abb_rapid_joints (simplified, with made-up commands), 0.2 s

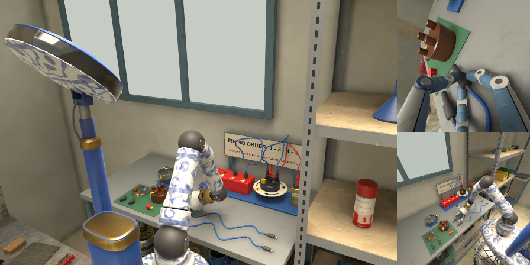R joints -15 37 -11 122 87 63 25, 447 249 15, 3 84 -54, -2 -54 -84, 17, tips 0 -17 146, 15 5 146, -16 5 145. Torso joints 479. Base. Camera -582 -553 879, 78 52 -36, 53 -84 -5
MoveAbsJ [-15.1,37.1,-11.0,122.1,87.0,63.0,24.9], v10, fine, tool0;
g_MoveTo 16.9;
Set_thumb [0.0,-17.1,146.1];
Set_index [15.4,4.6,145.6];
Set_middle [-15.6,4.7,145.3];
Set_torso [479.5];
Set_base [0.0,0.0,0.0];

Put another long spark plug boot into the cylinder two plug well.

MoveAbsJ [-15.1,37.0,-11.0,122.0,86.9,62.9,25.1], v10, fine, tool0;
g_MoveTo 1.5;
Set_thumb [0.0,-8.4,141.8];
Set_index [2.8,2.1,140.3];
Set_middle [-3.6,2.5,139.9];
